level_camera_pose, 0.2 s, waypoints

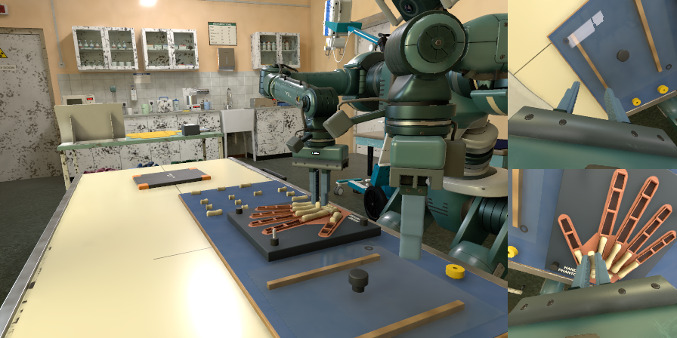R 136 224 709, 0 100 1, -84 -1 54, 11. L 174 165 362, 0 100 0, 41 0 91, 46. Base. Camera 1034, -1 21 98, 100 4 0
R534556427500600501416499554011 L543541341500600500541500591046 B500500500

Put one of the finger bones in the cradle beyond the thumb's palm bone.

R536557418500600500412500548008
